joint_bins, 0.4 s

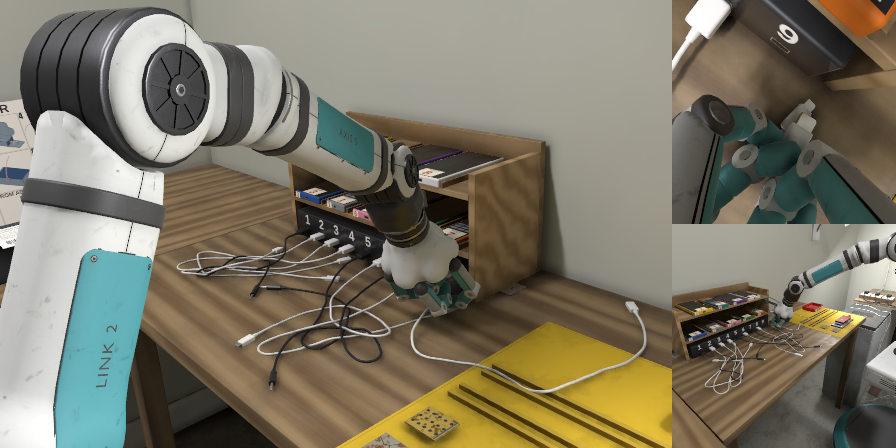R joints -30 20 99 -10 34 134, 630 298 17, 44 13 -89, -8 -98 -19, 14, tips 0 -13 133, -21 7 90, 8 15 132, 14 1 115, 9 -9 116. Torso joints 420. Base. Camera 103 -381 459, 45 83 -34, 86 -50 -7

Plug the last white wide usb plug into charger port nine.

130 134 124 132 124 120 0 128 128 128 128 128 128 128 128 128 128 128 128 128 128 128 128 128 128 128
